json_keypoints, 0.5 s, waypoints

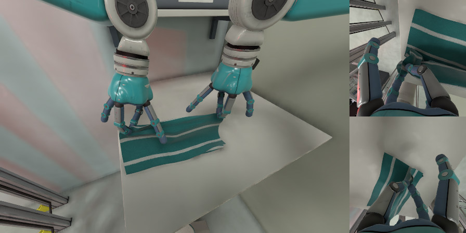R 388 -155 95, 1 0 -100, -98 20 -1, 0, tips 0 -4 124, 75 0 122, 0 9 123, -83 0 119. L 356 76 90, -22 22 -95, 87 -40 -30, 0, tips 0 3 122, 75 0 122, 0 -8 122, -85 0 118. Base. Head -6 42. Camera 160 -9 297, 74 -8 -67, -10 -99 0
{"right": {"points": [386.9, -154.5, 214.9, 397.8, -156.9, 95.0, 378.2, -152.9, 94.9], "thumb": [0.0, -3.6, 123.8], "index": [75.3, 0.0, 121.6], "middle": [0.0, 8.8, 123.5], "ring": [-83.0, 0.0, 118.8]}, "left": {"points": [382.7, 49.9, 203.9, 364.5, 72.2, 87.0, 347.1, 80.1, 93.0], "thumb": [0.0, 2.7, 122.3], "index": [75.3, 0.0, 122.1], "middle": [0.0, -8.0, 122.4], "ring": [-84.5, 0.0, 117.8]}, "base": [0.0, 0.0, 0.000], "head": [-0.104, 0.734]}

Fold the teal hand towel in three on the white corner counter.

{"right": {"points": [330.8, -162.5, 255.3, 341.2, -165.3, 135.3, 321.6, -161.3, 135.2], "thumb": [0.0, 24.2, 100.9], "index": [75.8, 0.0, 121.4], "middle": [0.0, -28.6, 89.7], "ring": [-82.9, 0.0, 118.8]}, "left": {"points": [344.7, 20.5, 233.2, 323.3, 66.1, 123.8, 306.3, 72.9, 131.8], "thumb": [0.0, -22.7, 100.7], "index": [75.3, 0.0, 122.2], "middle": [0.0, 27.5, 90.5], "ring": [-85.5, 0.0, 117.4]}, "base": [0.1, 0.0, 0.001]}
